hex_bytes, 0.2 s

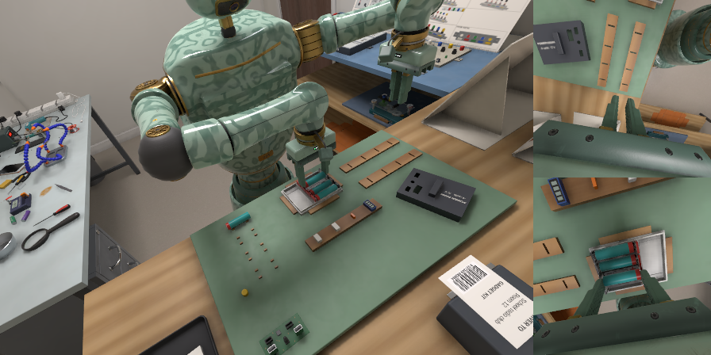R 30 474 483, -1 100 0, -88 -1 -48, 63. L 262 353 593, -1 100 0, -49 0 87, 14. Base. Camera 533, -14 68 72, 98 20 0

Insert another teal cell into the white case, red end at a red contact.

8067F082280080080084D800800800800800800E00800800800
